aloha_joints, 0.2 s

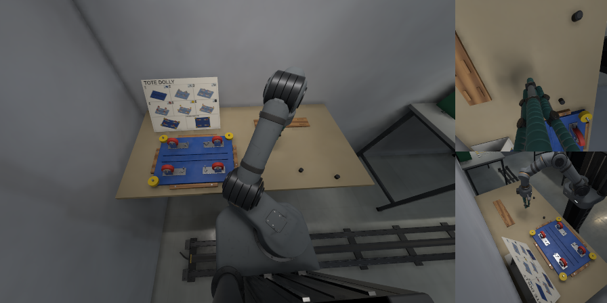R joints -43 75 37 88 -18 64 11, 519 -119 92, -1 -1 -100, -87 -49 1, 19. Torso joints 730. Base. Camera 11 164 732, 56 -4 -83, -6 -100 0
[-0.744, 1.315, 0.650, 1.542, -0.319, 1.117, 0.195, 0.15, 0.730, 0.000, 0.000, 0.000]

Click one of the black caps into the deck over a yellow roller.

[-0.806, 1.258, 0.653, 1.539, -0.314, 1.121, 0.307, 0.00, 0.730, 0.000, 0.000, 0.000]
